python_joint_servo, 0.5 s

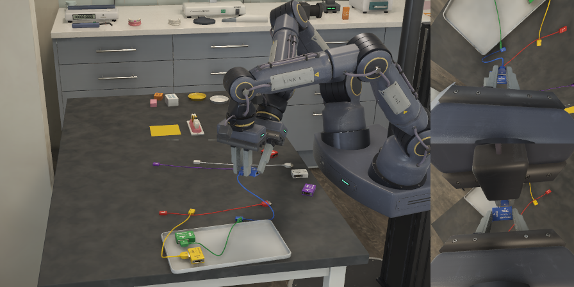R joints -29 50 20 81 -57 31 38, 549 195 960, 51 45 -74, 65 -76 -2, 44. L joints -7 42 -4 58 -14 85 46, 580 212 962, -7 -5 -100, 63 -78 -1, 18. Torso joints 439. Camera 1091 1427 1616, -31 -86 -41, -94 34 1
right.servo_j([-0.502, 0.875, 0.349, 1.413, -1.003, 0.535, 0.663])
right.gripper.move(0.044)
left.servo_j([-0.125, 0.742, -0.070, 1.016, -0.252, 1.480, 0.802])
left.gripper.move(0.018)
torso.move(0.439)

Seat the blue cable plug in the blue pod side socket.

right.servo_j([-0.511, 0.870, 0.334, 1.422, -1.015, 0.521, 0.679])
right.gripper.move(0.034)
left.servo_j([-0.126, 0.748, -0.070, 1.002, -0.248, 1.493, 0.799])
left.gripper.move(0.000)
